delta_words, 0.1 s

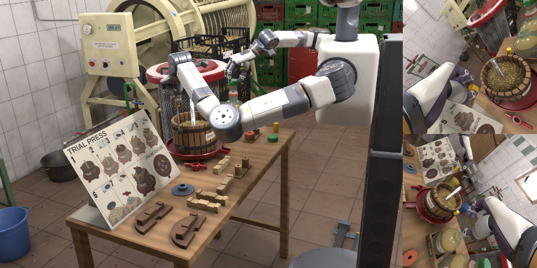R 118 443 1697, -32 94 11, -92 -28 -29, 32, tips 15 23 125, 24 70 125, 7 70 125, -10 40 66, -22 39 59. L -130 462 1493, -5 99 13, 39 14 -91, 11, tips 15 -32 125, 24 -59 126, 6 -57 125, -11 -43 56, -22 -42 51. Base. Camera 1530, -2 38 92, 100 7 0

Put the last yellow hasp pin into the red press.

R right 0 open 1t500500500i500500500m500500500r500500500l501500499 L down 9 tipaway 0 close 11t502488496i499507498m500503499r500500500l501500501 B500500500
